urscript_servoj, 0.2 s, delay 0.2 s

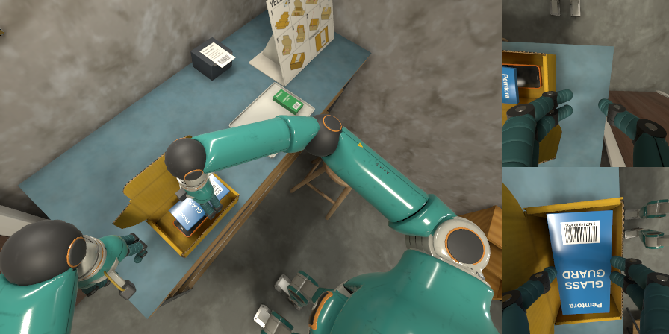R joints 112 35 -64 75 91 -101 -111, 550 -17 952, -1 0 -100, -100 8 1, 70, tips 0 -47 146, 12 40 147, -12 40 147. L joints 115 61 -67 84 99 -104 -40, 556 194 1015, -1 3 -100, 1 100 3, 33, tips 0 26 145, 12 -24 146, -12 -24 147. Torso joints 406. Base. Camera 385 80 1552, 19 -39 -90, -78 -62 11
servoj([1.9616, 0.6175, -1.1194, 1.3143, 1.5836, -1.7660, -1.9319]) # right
rq_move(114) # right
set_thumb([0.000, -0.047, 0.146]) # right
set_index([0.012, 0.040, 0.147]) # right
set_middle([-0.012, 0.040, 0.147]) # right
servoj([2.0044, 1.0625, -1.1655, 1.4702, 1.7339, -1.8185, -0.6942]) # left
rq_move(188) # left
set_thumb([0.000, 0.026, 0.145]) # left
set_index([0.012, -0.024, 0.146]) # left
set_middle([-0.012, -0.024, 0.147]) # left
set_torso([0.406])
set_base([0.000, 0.000, 0.0000])

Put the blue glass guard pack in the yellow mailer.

servoj([1.9780, 0.5632, -1.1240, 1.2574, 1.5718, -1.7635, -1.9902]) # right
rq_move(143) # right
set_thumb([0.000, -0.037, 0.145]) # right
set_index([0.012, 0.034, 0.146]) # right
set_middle([-0.012, 0.032, 0.146]) # right
servoj([2.0030, 1.0640, -1.1652, 1.4703, 1.7342, -1.8171, -0.6957]) # left
set_middle([-0.012, -0.025, 0.147]) # left
